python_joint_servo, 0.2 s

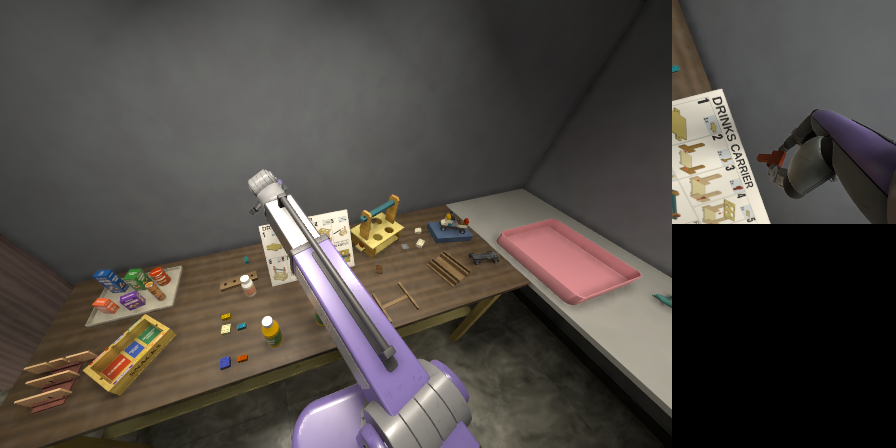R joints -16 103 137 -27 -64 -7, 761 119 365, 14 -49 -86, 96 28 0, 3, tips 17 30 121, 16 64 122, 7 32 70, -8 28 64, -17 31 56. Torso joints 691. Base. Camera 36 151 896, 70 -23 -67, -31 -95 0
arm.servo_j([-0.283, 1.793, 0.137, -0.466, -1.118, -0.129])
arm.gripper.move(0.003)
arm.move_thumb(0.017, 0.030, 0.121)
arm.move_index(0.016, 0.064, 0.122)
arm.move_middle(0.007, 0.032, 0.070)
arm.move_ring(-0.008, 0.028, 0.064)
arm.move_little(-0.017, 0.031, 0.056)
torso.move(0.691)
base.move(0.000, 0.000, 0.000)

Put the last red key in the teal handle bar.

arm.servo_j([-0.279, 1.793, 0.137, -0.462, -1.115, -0.132])
arm.gripper.move(0.000)
arm.move_thumb(0.021, 0.062, 0.105)
arm.move_index(0.022, 0.030, 0.108)
arm.move_ring(-0.009, 0.029, 0.063)
arm.move_little(-0.017, 0.031, 0.057)
base.move(-0.002, -0.035, 0.000)
